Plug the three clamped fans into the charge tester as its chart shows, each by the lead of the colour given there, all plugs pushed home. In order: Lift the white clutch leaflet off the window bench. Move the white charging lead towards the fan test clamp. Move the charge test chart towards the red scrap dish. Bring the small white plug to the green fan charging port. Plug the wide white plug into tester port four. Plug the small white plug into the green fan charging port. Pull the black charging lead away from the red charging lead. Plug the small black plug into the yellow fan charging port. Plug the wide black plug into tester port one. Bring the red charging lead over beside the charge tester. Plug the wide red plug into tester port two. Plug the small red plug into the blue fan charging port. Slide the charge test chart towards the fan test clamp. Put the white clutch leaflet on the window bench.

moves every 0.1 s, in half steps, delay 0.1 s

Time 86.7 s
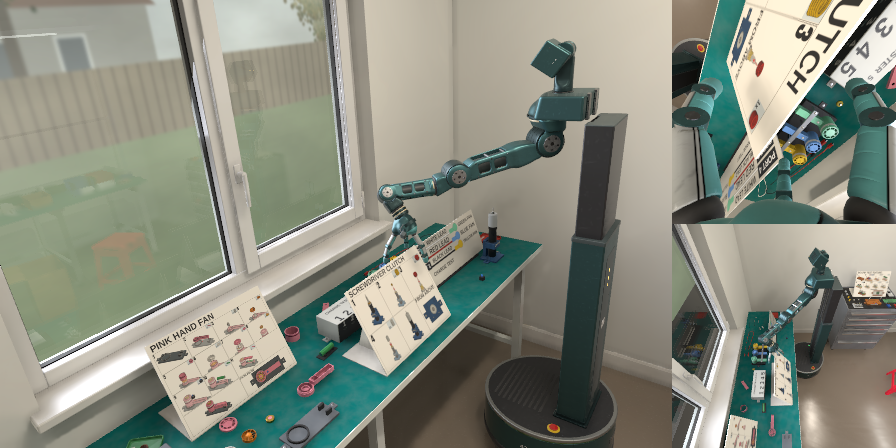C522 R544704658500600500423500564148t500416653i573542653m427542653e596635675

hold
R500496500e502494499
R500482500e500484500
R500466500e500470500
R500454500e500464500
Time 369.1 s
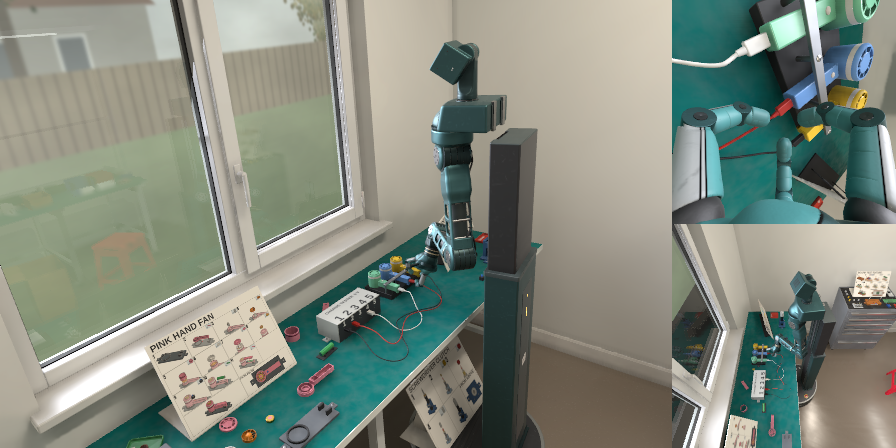C522 R558746692467581549514453587038t500473636i523513636m477513636e585689614

R504422541527478492500
R501418556535472490500
R502418565542468489500
R501416568543466488500
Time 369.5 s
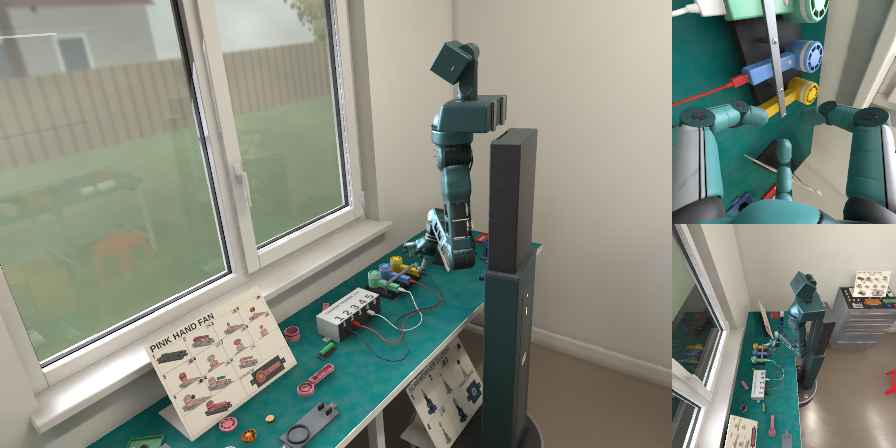C522 R558728702462570560496434575040t500472636i525514636m475514636e585689616

R506420572540464482500
R513428577535462476500
R524440585530460467500
R534450591526458460500
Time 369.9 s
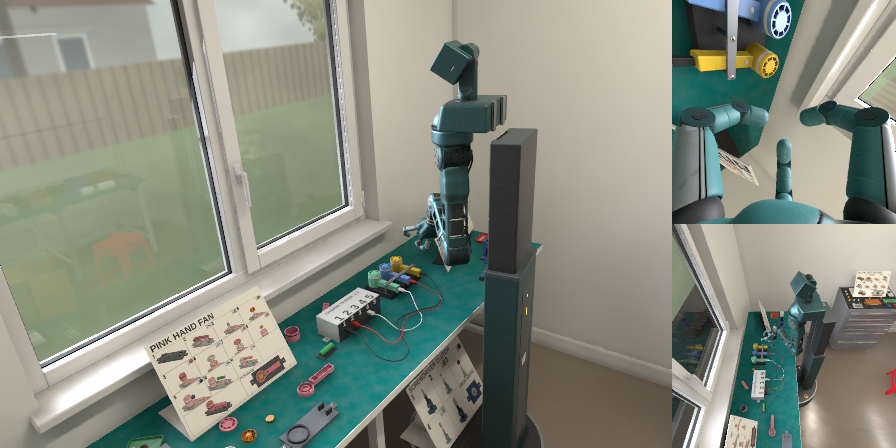C522 R561711719453559566467419548040t500472636i525514636m475514636e584691627

R540456594522456453500
R543460595522454449500
R548468595518452449500
R550478591510454451500
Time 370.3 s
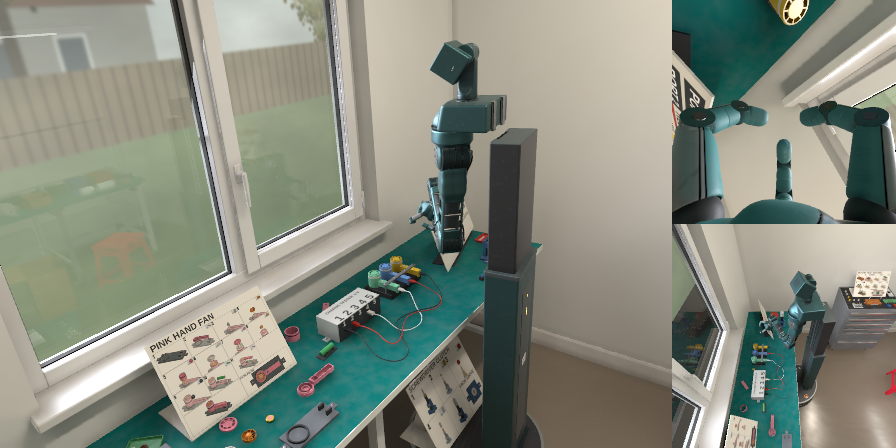C522 R570702739453565560428432517040t500472636i525514636m475514636e584690649

R555492588501454452500
R559504586493452454500
R564516583485452456500
R568522581479452457500
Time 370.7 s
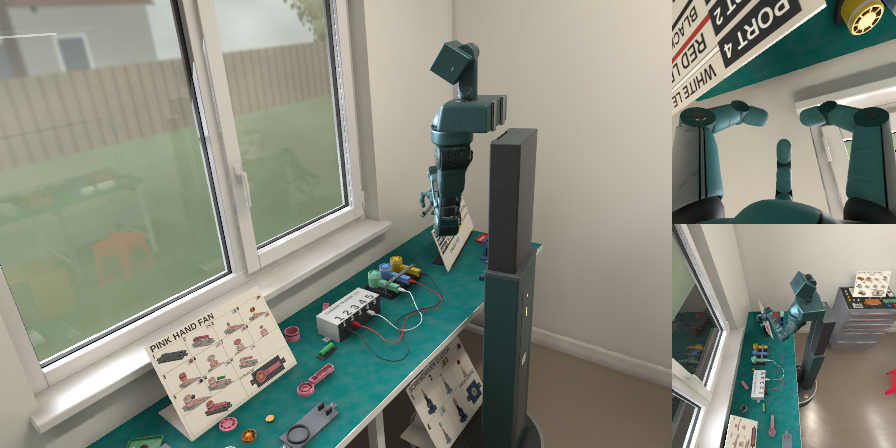C522 R580701756458578546410457491040t500472636i525514636m475514636e586682671

R567526580477454458500
R564526579479454457500
R556526569481458460500
R546522559482464467500
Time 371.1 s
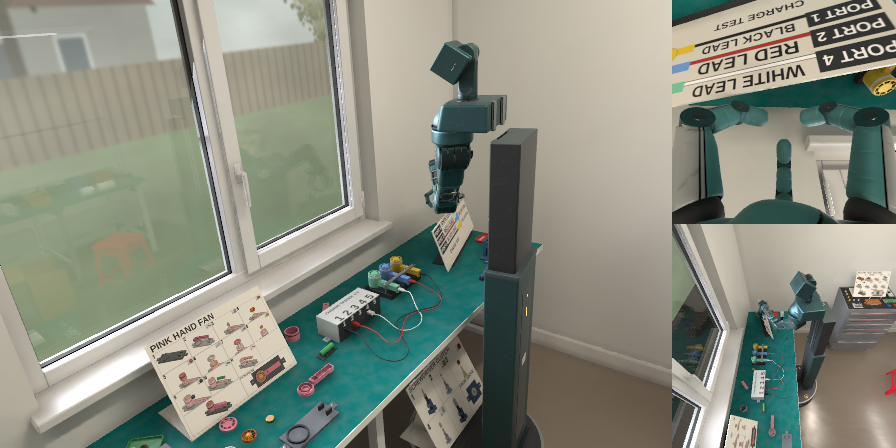C522 R598707775477596515410485459040t500472636i525514636m475514636e589668693

R532516542489476476500
R518510524494484485500
R508508510498492492500
hold
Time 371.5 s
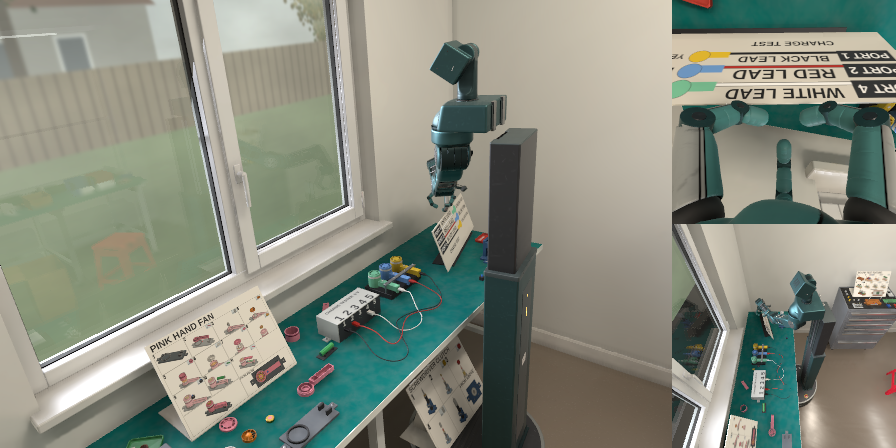C522 R604710782490599504416494446040t500472636i525514636m475514636e590654704

hold
hold
hold
R500504496
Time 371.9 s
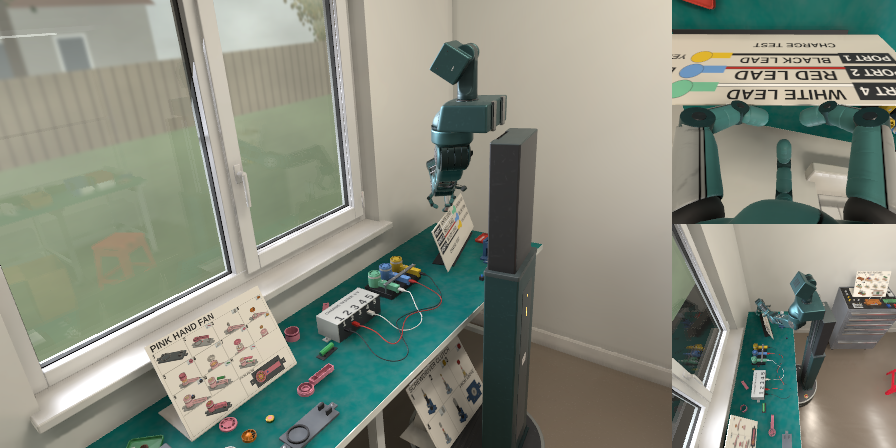C522 R605710782491600504417495445040t500472636i525514636m475514636e589654704

R504508491
R507518487
R508528489
R509538491
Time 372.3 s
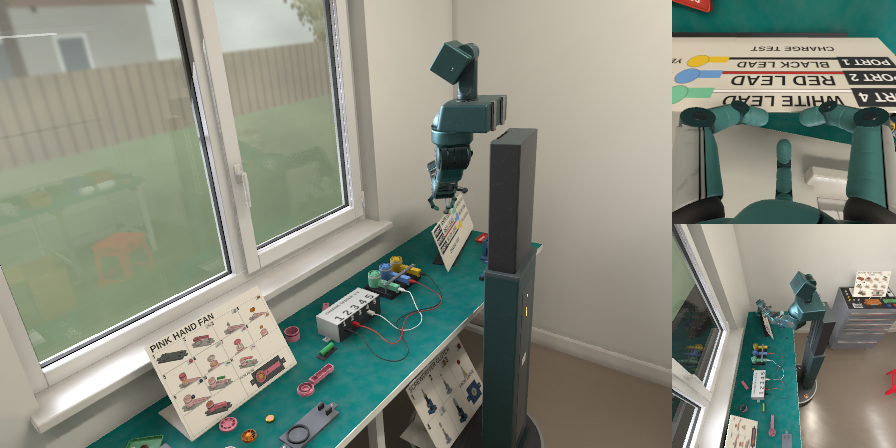C522 R606713781491600504417495445040t500472636i525514636m475514636e590656703

R509542495501500502500t500504500i498499500m502499500
R509540495t500510500i493496500m507496500
R507534496t500513500i490494500m510494500
R505524497t500510500i490494500m510494500
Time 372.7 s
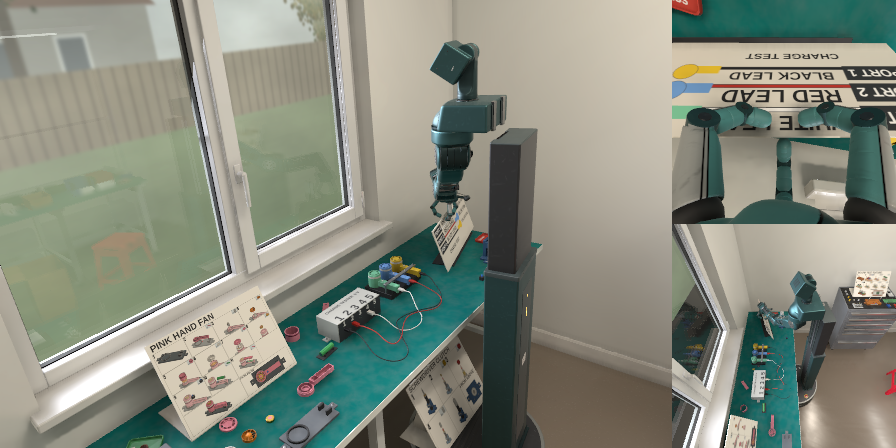C522 R607721779490599505417494445035t500476636i523513636m477513636e591657702

R502514499t500498499i498499499m502499499
Rt500502497i493496495m506496495
Rt500508495i488493491m512493491
Rt500512494i485492490m514492490
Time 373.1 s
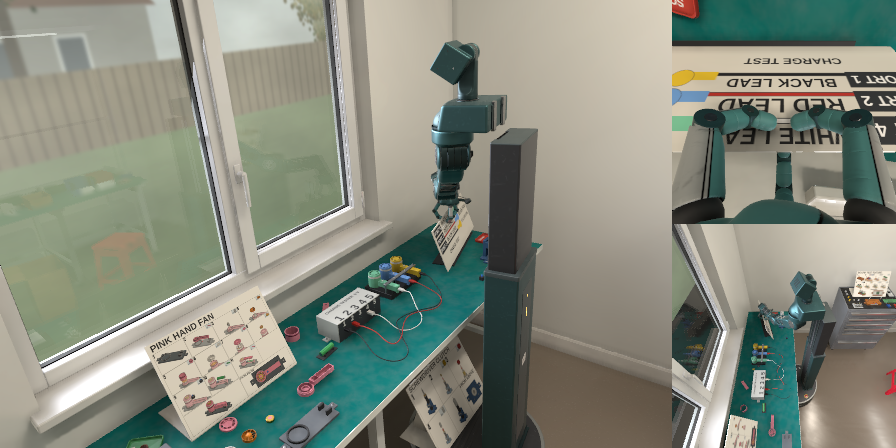C522 R608724779490599505417495445016t500483634i514508634m487508634e591657702

Rt500506497i490494494m510494494
Rt500505497i491495494m513493491
hold
Rt500503500i494497498m511493493
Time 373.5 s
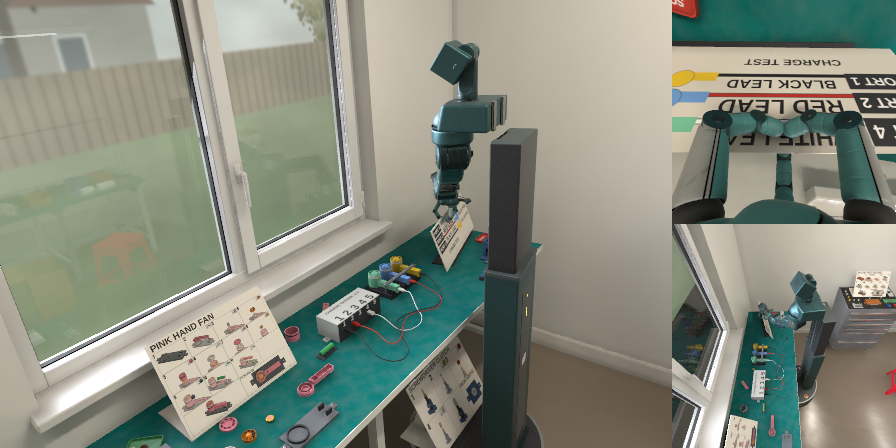C522 R608724779490599505417495445005t500491631i507504630m488507634e591657702

Ri494496498m512493493
Rt500504499i492496496m514492491
Rt500505497i491495494m516491488
Ri491495493
Rt500507496i489494493m517490487
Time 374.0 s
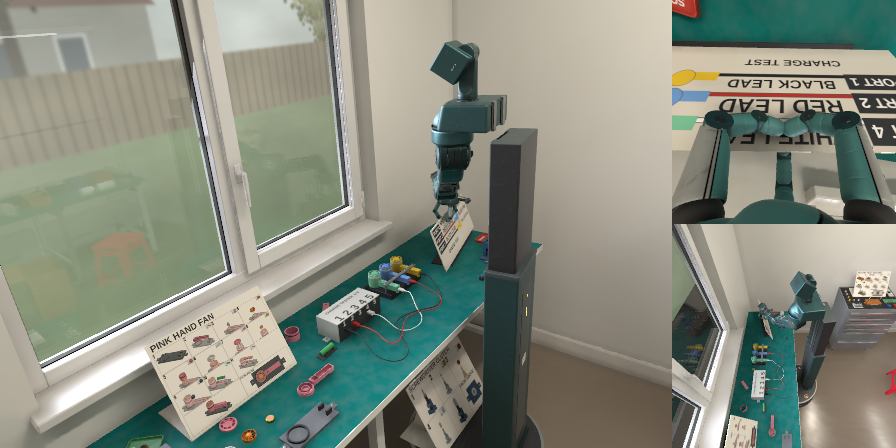C522 R608724779491599505417495445004t500492632i507504631m488507635e591657702

R498502496
R497502490499500498500
R491504480
R485504465496500497500
R482504451496498497500
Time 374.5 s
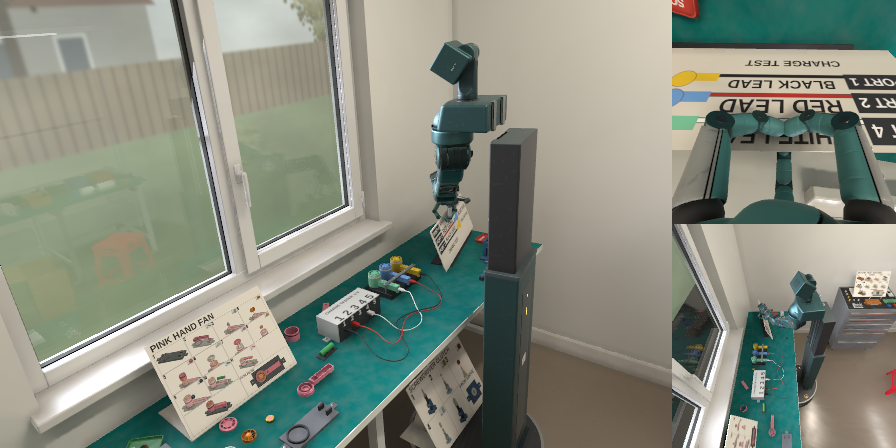C522 R607724778491600505417496445003t500492632i506504632m488507636e590660700

R479504441497498495500
R476504436497500495500
R476504436495500496500i489494492
R475504434495500496500
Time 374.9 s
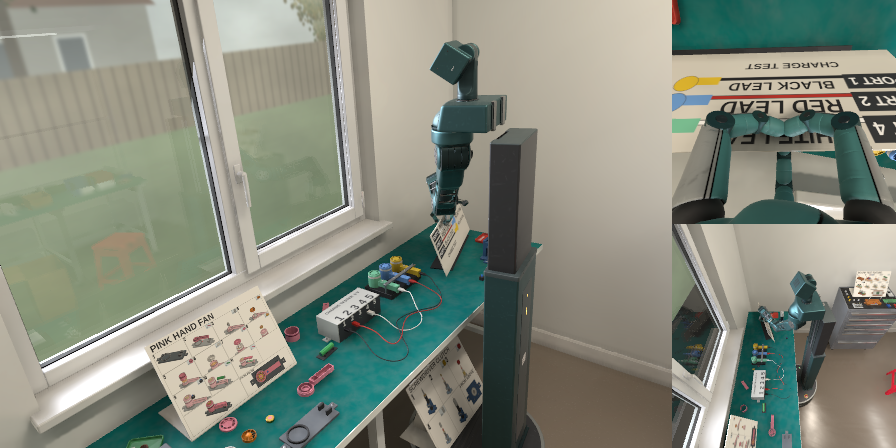C522 R604724769495600503417497444003t500493632i506504632m488507636e587670690

R476504431495500496500
R478504430495500496500
R480504431495502496500
R482504434495502496500
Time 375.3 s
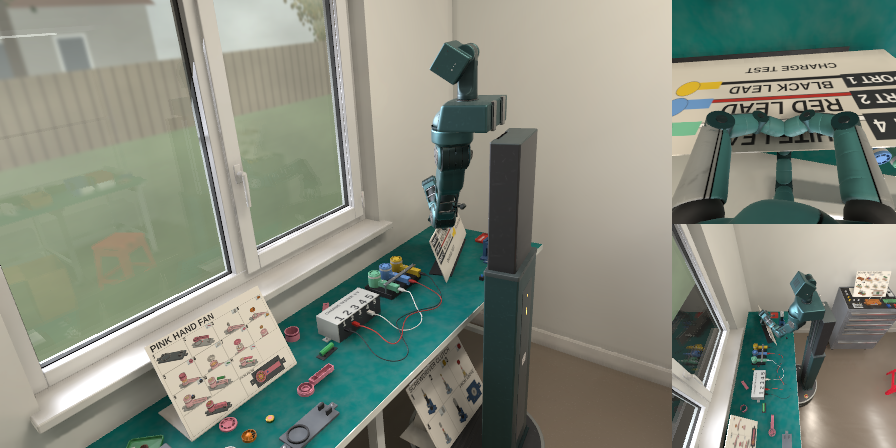C522 R598724754498600501417499444003t500493632i506504632m488507636e584679678

R489504458
hold
R500504496
R500500500500500500500
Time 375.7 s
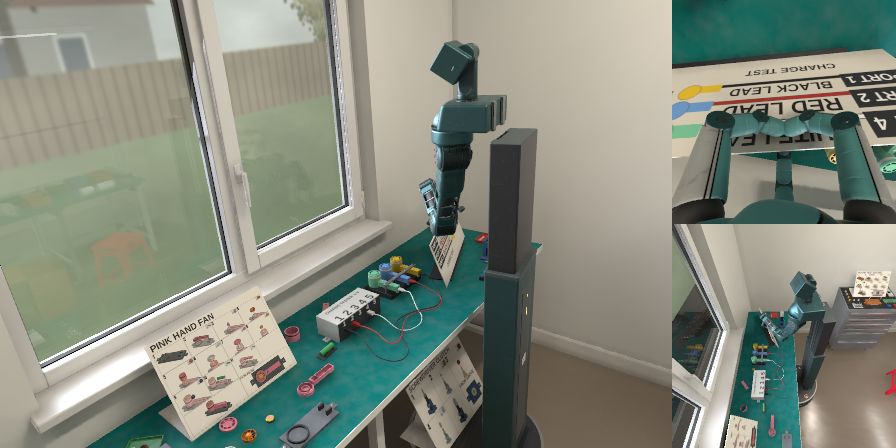C522 R596724746500600500416500445003t500493632i506504632m488507636e583682672

hold
hold
Rt500505496i490494492
hold
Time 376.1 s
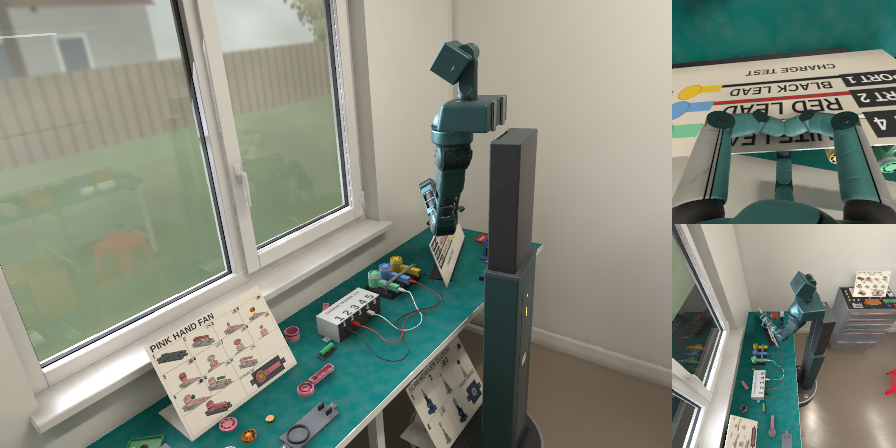C522 R596724746501600500417500445003t500493632i506504632m488507636e582682672

Rt500504496i491495492m516491487
Rt500501499i496497497m512493492
Rt500497501i501500500m507496496
Rt500494503i504502503m503498499
hold
Rt500501500i498499500m508495495
Rt500508495i492495494m514492489
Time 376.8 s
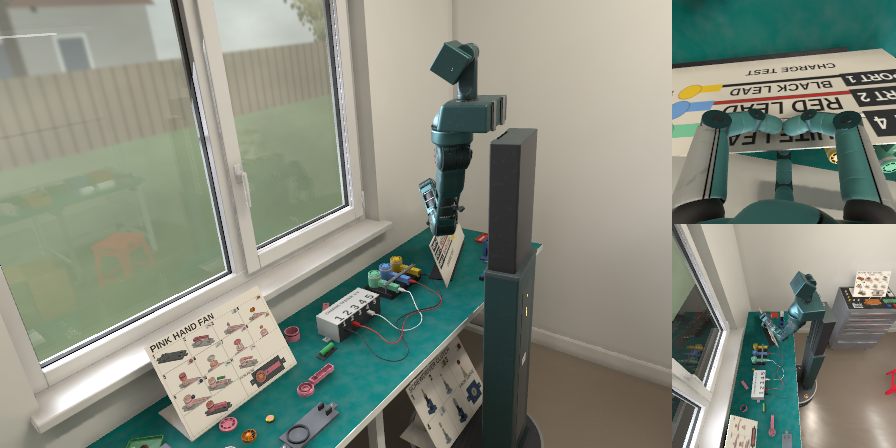C522 R596723746501600500417500445007t500488635i508505633m488507637e582682672

Rt500511492i488493490m517490485
Rt500508495m517490486
Ri489494493m516491488
Rt500504498i491495495m515491489
Ri490494495
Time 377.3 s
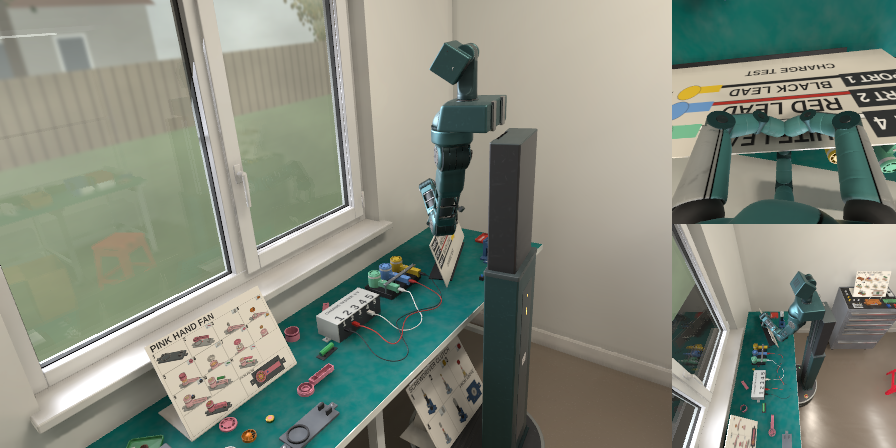C522 R596724746501600500417500445003t500493632i507504632m488507636e582682672

R501500497500502500500t500506497i489494493m517490487
R498502492500504500500t500507495i487493490m519489484
R496502484500506500500t500508493i486492488m520488481
R494502473500508500500t500508493i485492488
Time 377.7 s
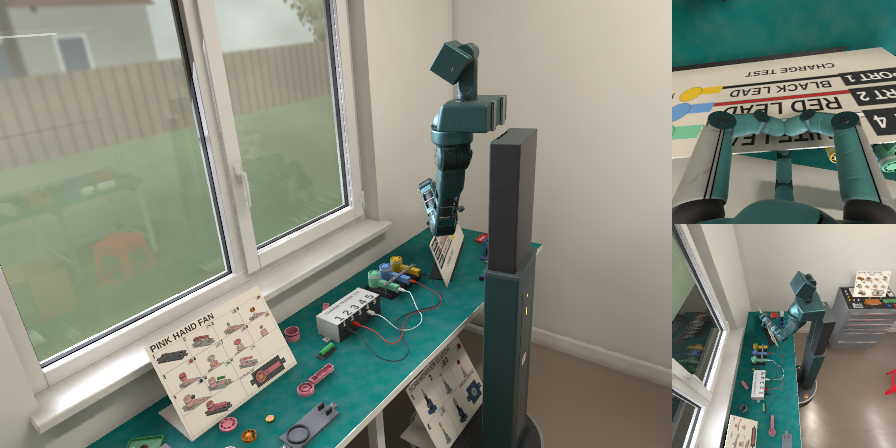C522 R596723745501600500415501447002t500493633i507504633m488507637e582682672

R491502466499512503500
R490502465501514502500m520488482
R491502466500516500500
R491502466498518501500
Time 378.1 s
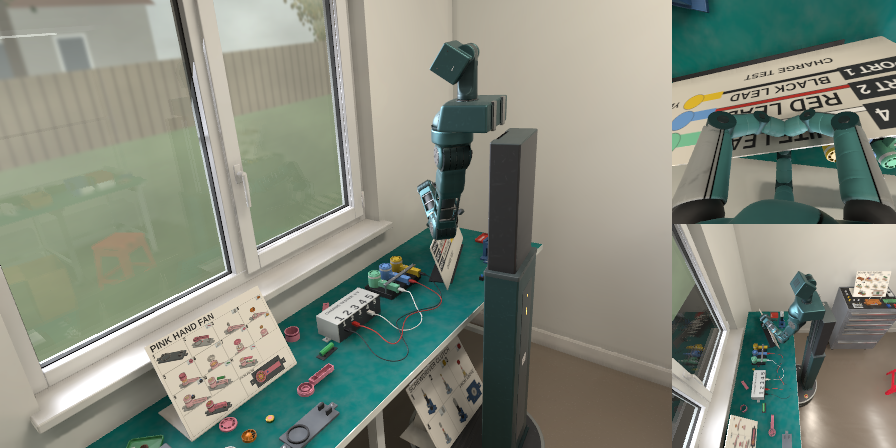C522 R594724740501600500412501453002t500494633i507504633m488507637e582684668

R492502473498516501500
R495502482500510500500
hold
hold
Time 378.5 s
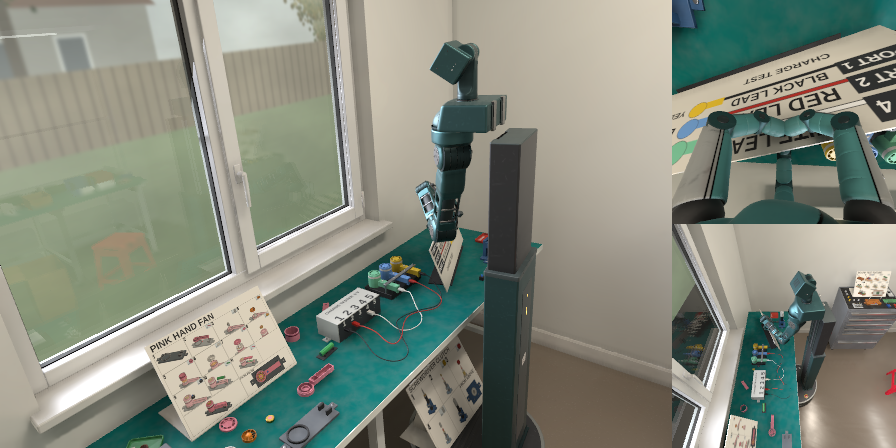C522 R593724735501600500407501462002t500494633i506504633m488507637e581685665

Rt500507494i487492489m520489483
Rt500503497i492495494m515491488
Rt500499500i496498498m511494493
R500500500500500500500t500495503i502501502m505497497
Ri503502502m505497497
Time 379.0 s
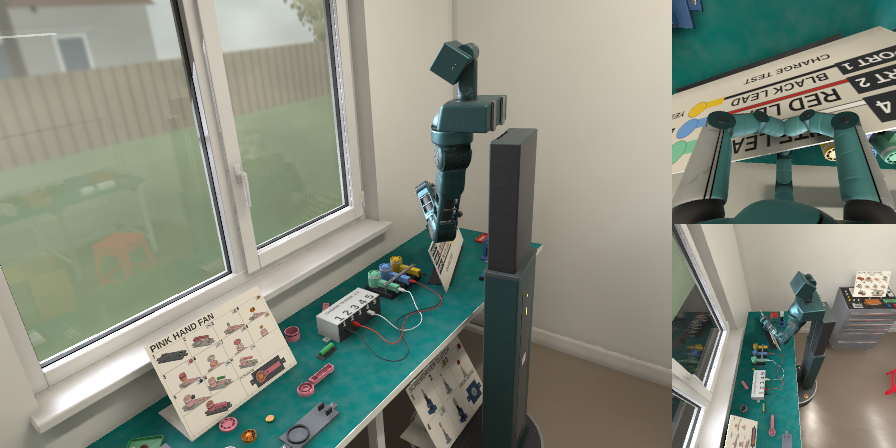C522 R592723734501600500407501462003t500493633i506504633m487507637e581685665

Rt500496502m505497497
Rt500499501i502501502
hold
Rt500506496i495497497m512493491
Rt500511492i488493491m519489485
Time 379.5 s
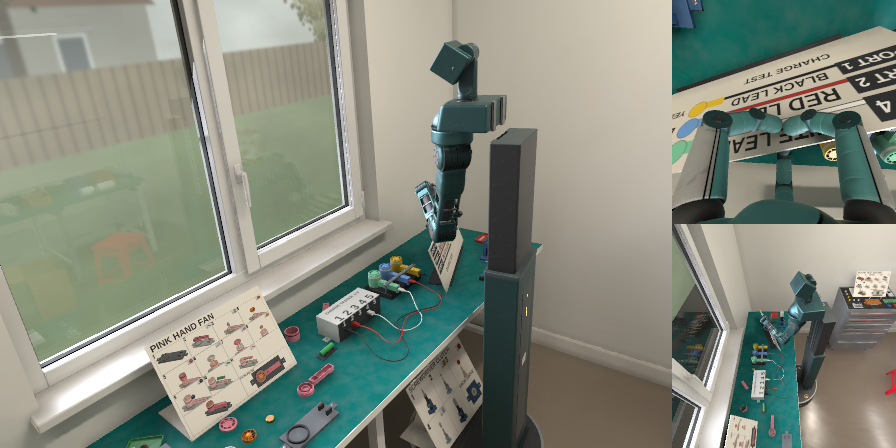C522 R592723734501600499408501462007t500488636i507504633m487508638e581685665

Rt500513490i485491487m522487480
Rt500507495i488493491m519489484
Rt500503498i492496495m515492489
Rt500499501i497498499m510494494
Rt500495503i502501503m504498498
Ri502501502
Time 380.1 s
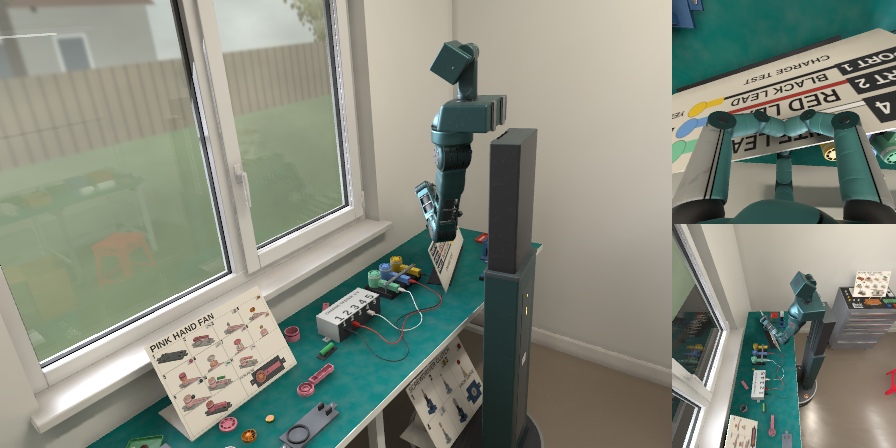C522 R592723734501600499408501462003t500493633i507504633m487507637e581685665

Rm505497497
Rt500502498i498499499m510494493
Rt500508493i491495492m517490486
Rt500513490i486492487m522487480
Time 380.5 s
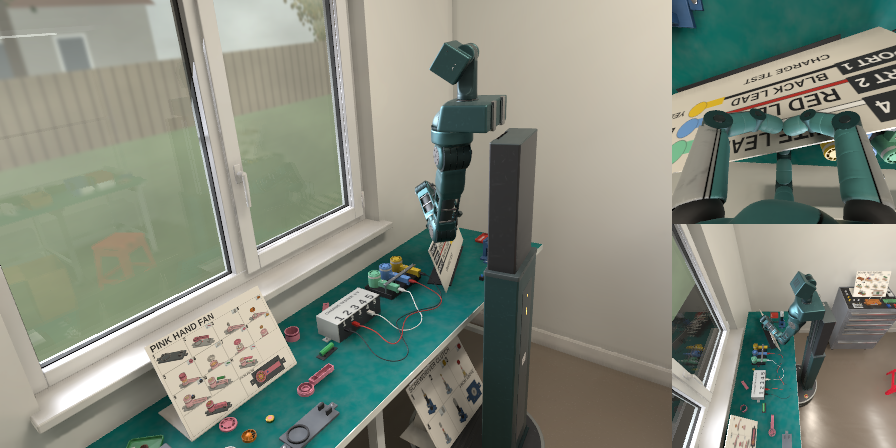C522 R592723734501600500407501462005t500490634i507504633m487507638e581685665

Rt500510493i486492488m521488481
Rt500505497i490494494m517490487
Rt500501500i495497498m512493492
Rt500497502i500500501m507496496
Rt500495503i502501502m505497497
Rt500496502
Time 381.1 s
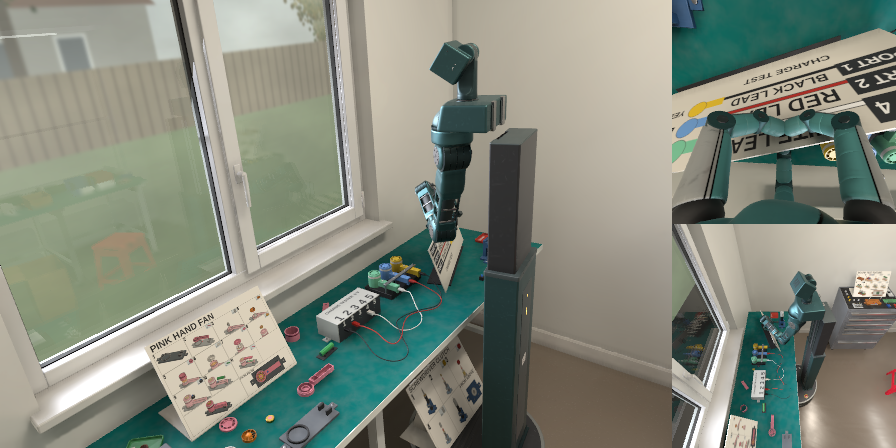C522 R592723734501600499408501462003t500493633i507504633m488507638e581685665

Rt500499501m506497496
Rt500506496i494496496m514492490
Rt500511492i488493490m520488483
Rt500512491i486492488m522487480
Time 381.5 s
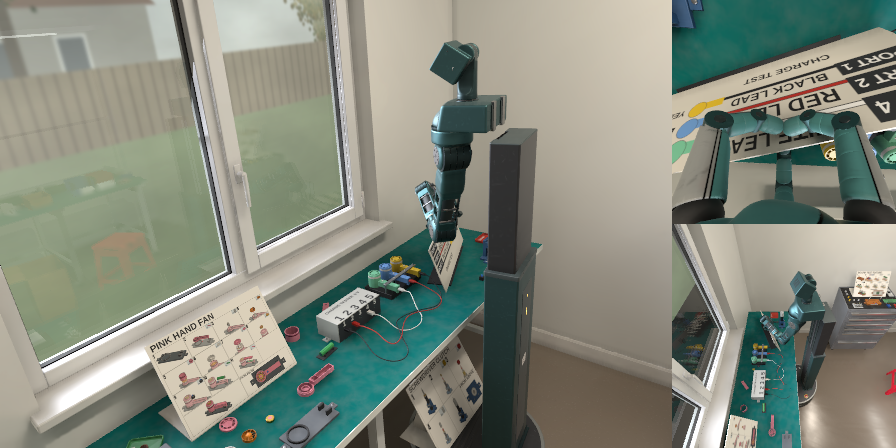C522 R592723734501600499407501462004t500491634i507504633m487507638e581685665

Rt500507495i488493491m519489484
Rt500503498i493496495m514492489
Rt500499500i498499499m509495493
Rt500495503i502501503m504497497
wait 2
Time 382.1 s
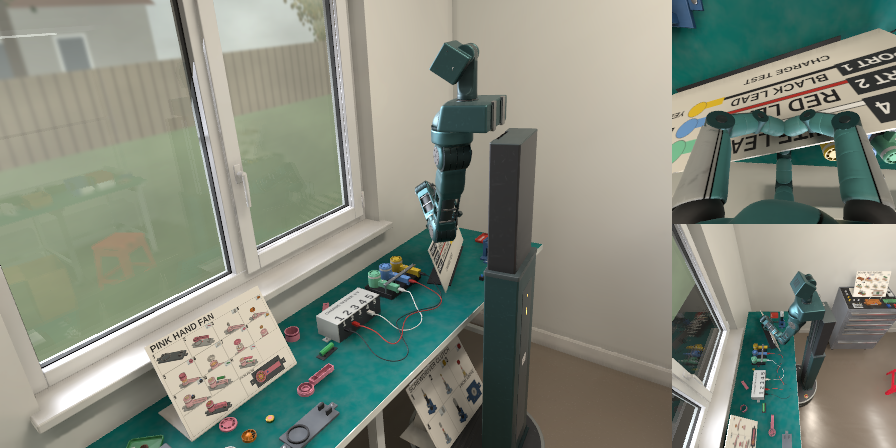C522 R592723734501600499408501462003t500492633i507504632m487507638e581685665

Rt500503498i498499499m510494493
Rt500509494i491495493m517490486
Rt500513490i486492487m522487479
Rt500510493i486492489m521488481
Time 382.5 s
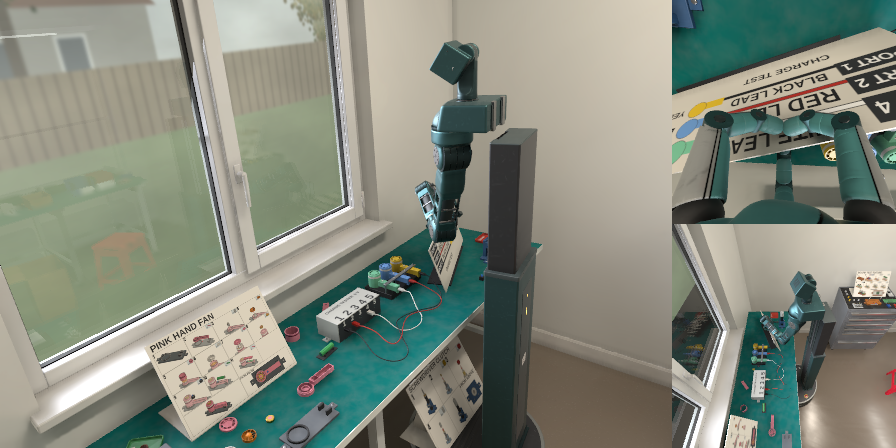C522 R592723734501600499407501462004t500491634i506504632m487507638e581685665

Rt500505497i490494493m517490486
Rt500501499i495497497m512493491
Rt500497502i500500501m507496495
Rt500496503i502501503m505497497
hold
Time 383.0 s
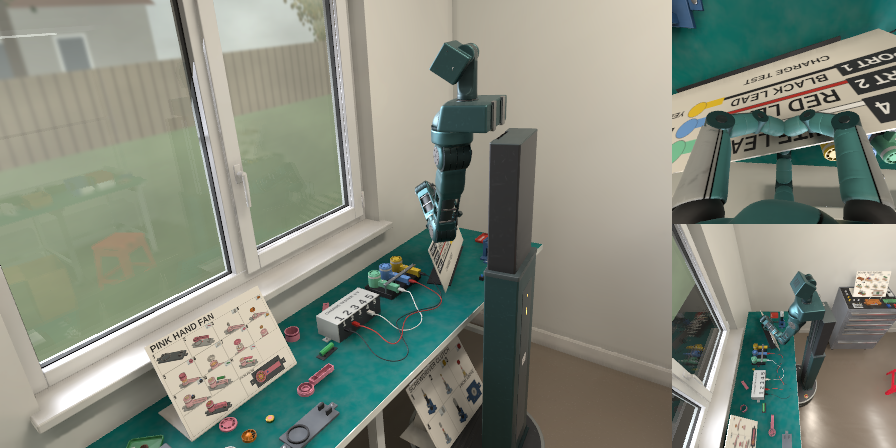C522 R592723734501600499408501462004t500491633i507504633m487507638e581685665

Rt500499501i501501502m506496496
Rt500506496i494497496m514492489
Rt500511492i488493490m520488482
Rt500512491i486492488m522487480
Rt500506496i490494493m517490486
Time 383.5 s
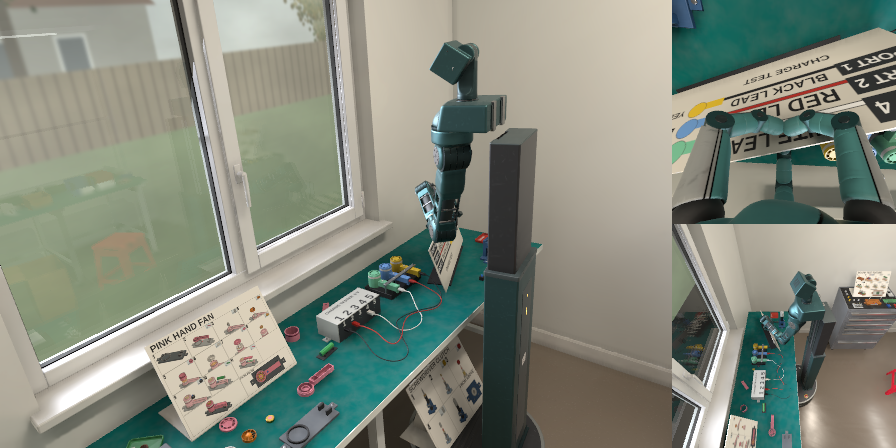C522 R592723734501600499407501462003t500492633i507504633m488507638e581685665

Rt500501499i495497497m512493491
Rt500497502i500500501m507496495
Rt500495503i502501503m505497497
Ri502501502
Rt500499501i501501502m506496496
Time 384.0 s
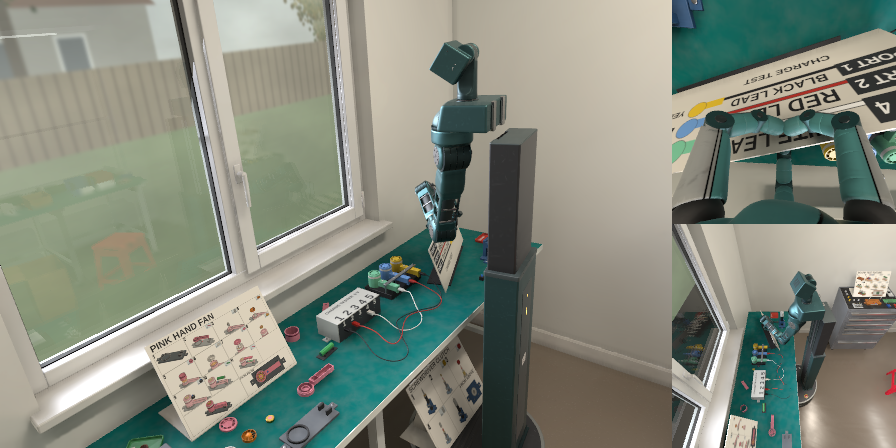C522 R592723734501600499408501462005t500490634i507504633m487507638e581685665

Rt500506496i494497496m514492489
Rt500512491i488493490m520488482
Rt500512491i486492488m522487480
Rt500508495i488493491m519489483
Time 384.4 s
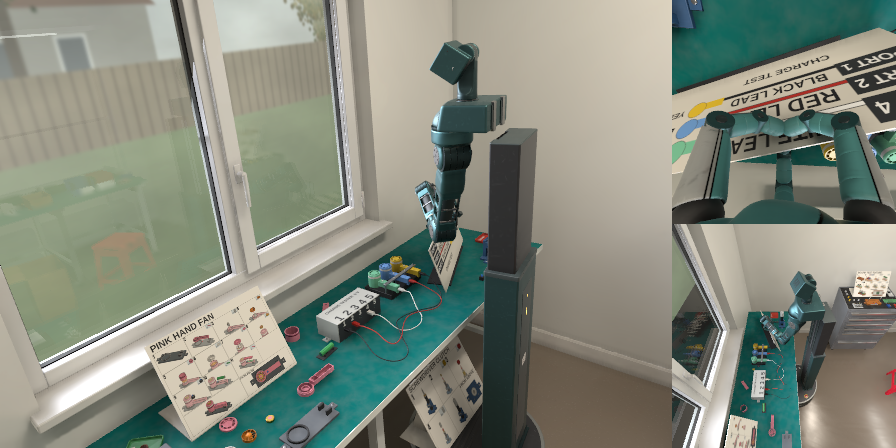C522 R592723734501600499408501462002t500493632i506504632m488507638e581685665

Rt500503498i493496495m515492488
Rt500499501i497498499m510494493
Rt500496503i502501503m505497497
hold
Ri502501502
Rt500501499i500500501m508495494
R501502497t500507495i493496495m515491488
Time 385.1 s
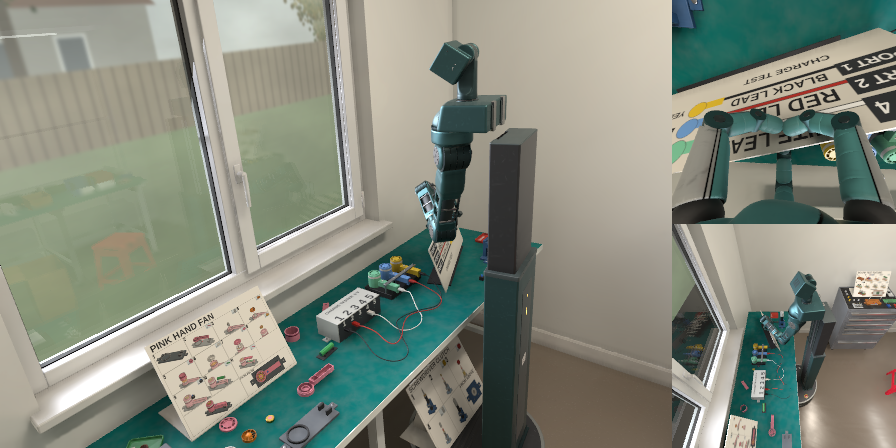C522 R592723734501600500407501462006t500489635i506504633m487507639e581685665

R499502489t500512491i487492489m522487480
R497500481i486492489
R494500472t500506496i491495493m517490485
R490502465t500502499i495497497m512493490
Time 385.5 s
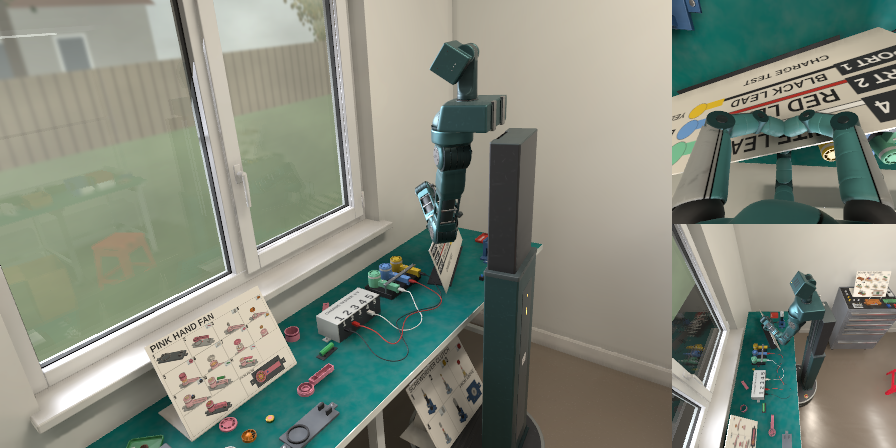C522 R592723732501600500407501462002t500493633i506503633m488507638e581686663

R488502461t500498502i500500501m507496495
R489500467t500496502i503502502m505497496
R492500473
R494500481t500498501
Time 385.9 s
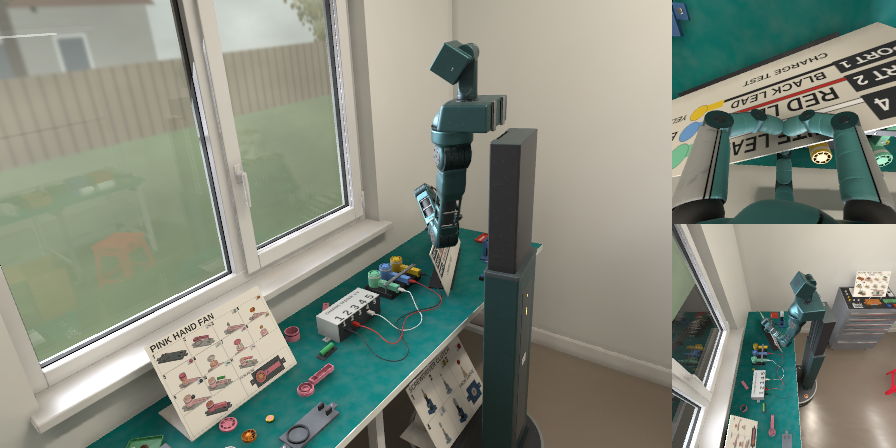C522 R590723725501600500407501462006t500490634i506504633m487508639e581688658

Rt500503498i497498498m511494492
Rt500509494i490494493m518490485
Rt500513491i485491487m523487479
Rt500510493i486492488m522487480
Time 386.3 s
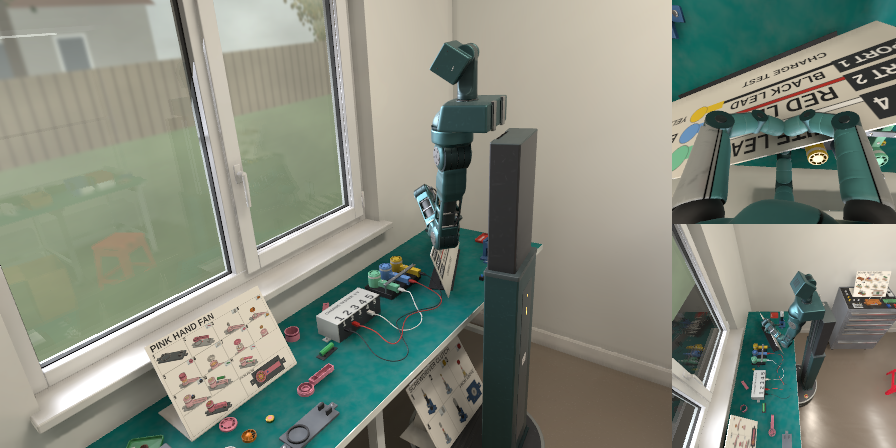C522 R589724723501600499407501462003t500492633i507504632m487507638e581688656

Rt500505497i490494493m517490486
Rt500501499i495497497m512493490
Rt500497502i500500501m507496495
Rt500495503i502501502m506497496
Rt500489503i508505503m499500497
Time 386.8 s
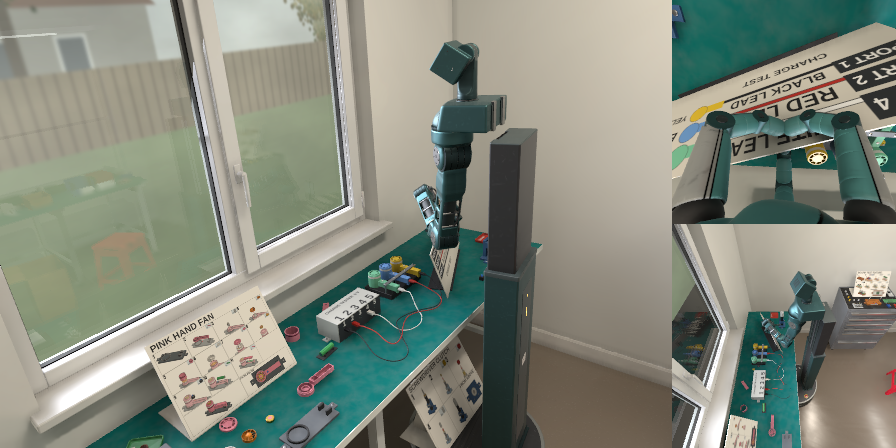C522 R589723724501600499408501462004t500492634i507504633m487507638e581688656

R502500499500498500500t500483504i516509504m492505498
R501500497500496500500t500483501i518510503m489506498
R500498500500494500500i513508502m489506499
R498500501500492500500
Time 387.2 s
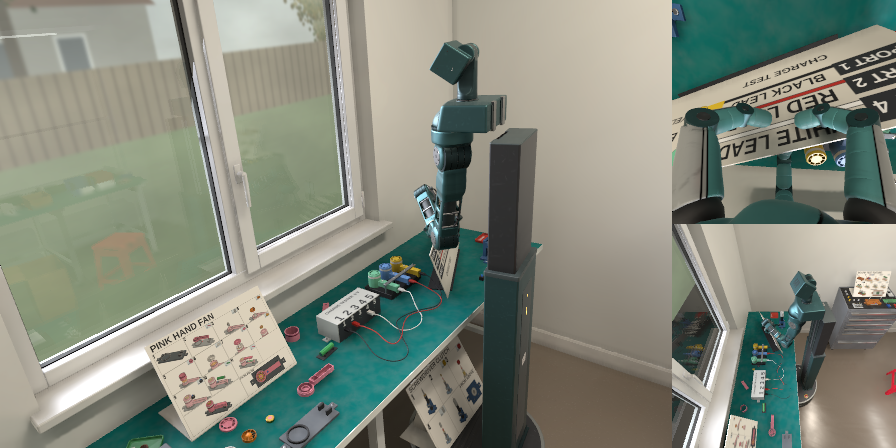C522 R589723723501600499408501461029t500476637i519511636m481511637e581688655

R498498501500492500500i502501500m497501500
R497492499500490500500t500501500
R494480501500488500500t500501500
R490468503501486502500
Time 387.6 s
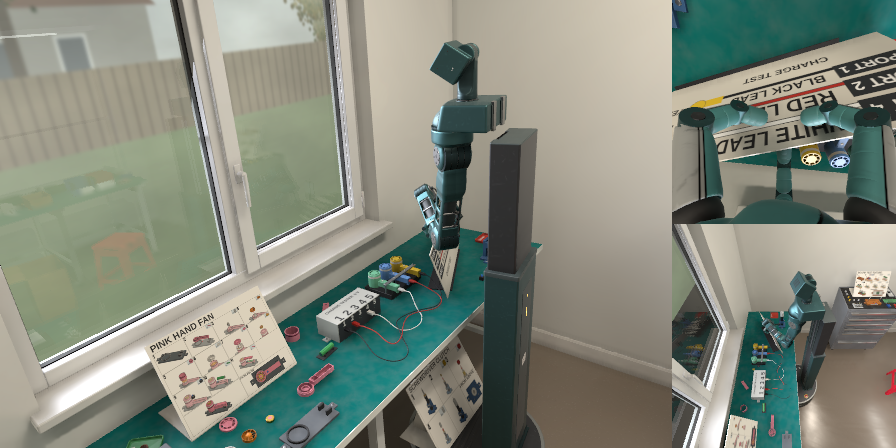C522 R589722723501600499411501454041t500471636i525515636m475515636e581689655

R490460503501486502500
R496454497501492502500
R509454488503504505500
R532460475508520510500
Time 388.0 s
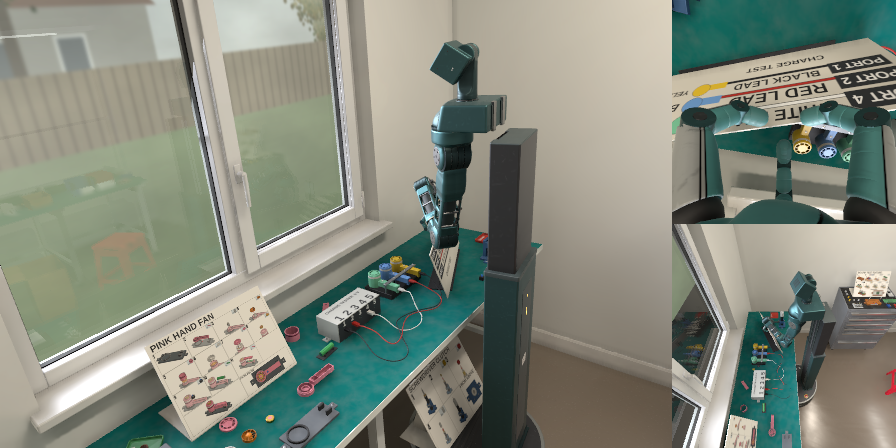C522 R588713723500600501415500447041t500472636i525514636m475515636e580688657

R550476459509536513500
R563494445511550517500
R566514437515556519500
R559530433516556521500
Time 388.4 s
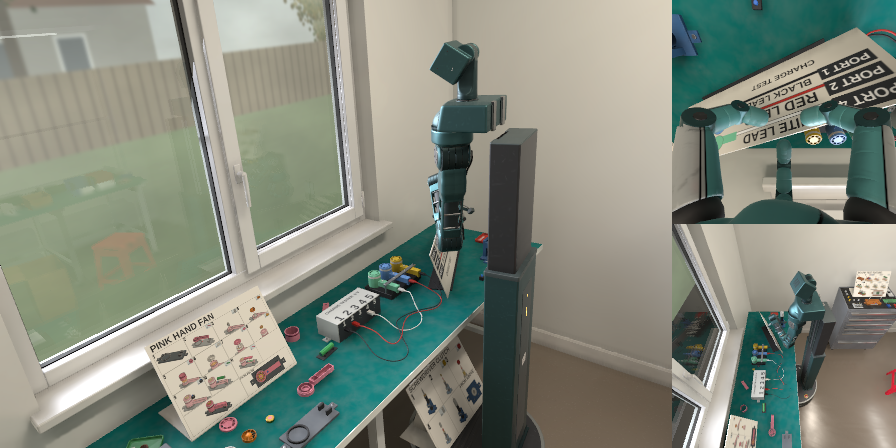C522 R599709714490599511404493475041t500472636i525514636m475515636e584689652

R550538434516556521500
R541538434515556519500
R535530435513554516500
R531516440512550514500
